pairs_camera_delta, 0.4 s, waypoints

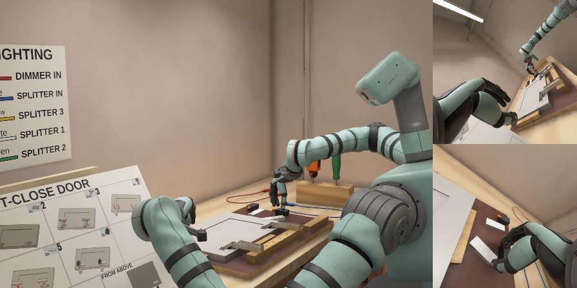R 194 188 1596, 2 99 15, -39 -13 91, 32, tips 13 17 105, 18 61 105, 3 62 105. L -60 181 1130, 13 67 73, -13 75 -65, 22, tips 13 -22 104, 18 -56 105, 4 -57 106. Base. Camera 490, -2 -99 -15

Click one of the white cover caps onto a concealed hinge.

R: position x=+0 y=+25 z=+3 rotation rx=+0.0 ry=+0.5 rz=+0.0 grip=+1 thumb thumb_x=+0 thumb_y=+0 thumb_z=+0 index index_x=+0 index_y=+1 index_z=+0 middle middle_x=+0 middle_y=+0 middle_z=+0 | L: position x=+0 y=+0 z=+0 thumb thumb_x=+0 thumb_y=+0 thumb_z=+0 index index_x=+0 index_y=+0 index_z=+0 middle middle_x=+0 middle_y=+0 middle_z=+0 | base forward=+0 left=+0 turn_left=+0.0
